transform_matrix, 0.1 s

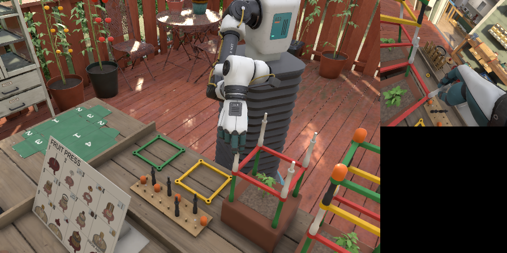R 566 -429 342, 5 3 -100, 88 -48 3, 5, tips 14 35 124, 24 54 126, 6 54 125, -10 43 56, -22 42 51. Base. Camera 1103 -754 869, -76 26 -59, 32 95 0
matrix: 0.475 0.879 0.049 0.566 0.879 -0.477 0.032 -0.429 0.051 0.028 -0.998 0.342; gripper: 0.005; thumb: 0.014 0.035 0.124; index: 0.024 0.054 0.126; middle: 0.006 0.054 0.125; ring: -0.010 0.043 0.056; little: -0.022 0.042 0.051
base: 0.000 0.000 0.000

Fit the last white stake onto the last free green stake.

matrix: 0.475 0.879 0.047 0.566 0.879 -0.476 0.033 -0.429 0.051 0.026 -0.998 0.340; gripper: 0.004; thumb: 0.014 0.033 0.124; index: 0.024 0.055 0.126; little: -0.021 0.041 0.051
